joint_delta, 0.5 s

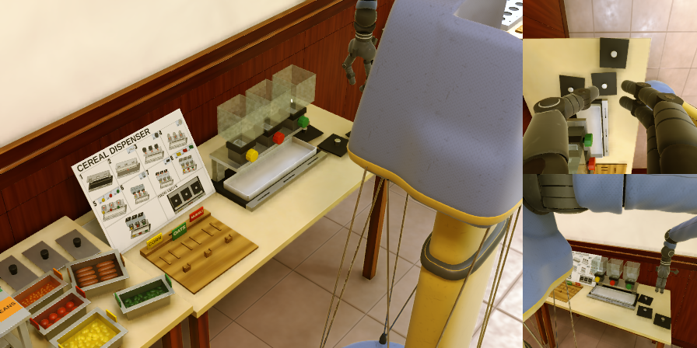R joints 94 76 -122 110 -63 -8 -52, 561 -574 264, -1 0 -100, -99 10 1, 36, tips 0 -30 176, 15 28 178, -15 28 178. Torso joints 946. Base. Camera -559 1402 1522, 50 -62 -60, -78 -63 1

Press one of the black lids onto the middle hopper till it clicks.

R408483467416626492428501t500499500i500500500m500500500 B500500500
